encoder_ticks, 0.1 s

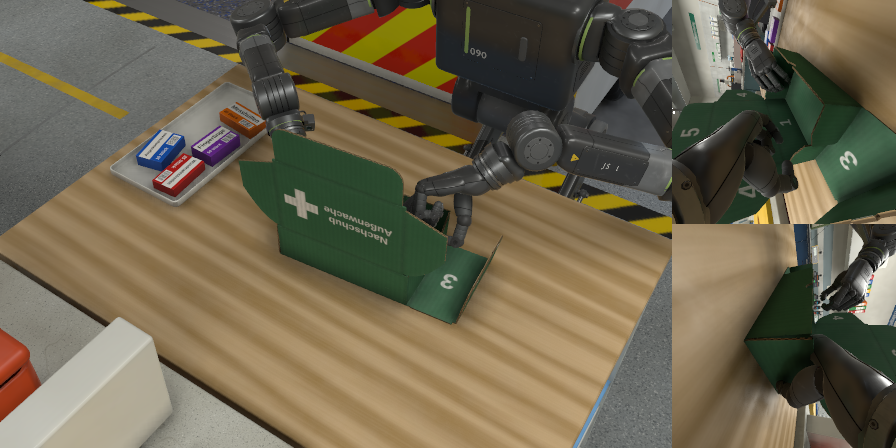R joints 74 48 -64 102 84 -41 -61, 590 -115 24, 66 13 -74, -7 99 11, 3, tips 12 36 122, 28 53 123, 4 56 124, -12 58 121, -28 60 109. L joints 90 47 -71 108 73 -54 -35, 574 115 93, 62 6 -78, -10 99 0, 17, tips 17 -24 107, 17 -68 108, 7 -43 70, -10 -41 61, -22 -40 55. Torso joints 191. Base. Camera 1329 466 953, -58 -40 -71, -56 83 0
2885,2596,1316,3204,3001,1577,1351,3,12,36,122,28,53,123,4,56,124,-12,58,121,-28,60,109,3071,2586,1240,3279,2884,1431,1652,17,17,-24,107,17,-68,108,7,-43,70,-10,-41,61,-22,-40,55,191,0,0,2048

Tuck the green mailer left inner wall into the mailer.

2875,2596,1312,3203,2991,1587,1347,1,20,70,105,19,37,115,5,49,120,-12,55,120,-28,58,109,3098,2581,1261,3212,3032,1353,1610,17,18,-24,106,17,-68,108,7,-43,73,-10,-40,65,-22,-39,59,191,0,0,2048
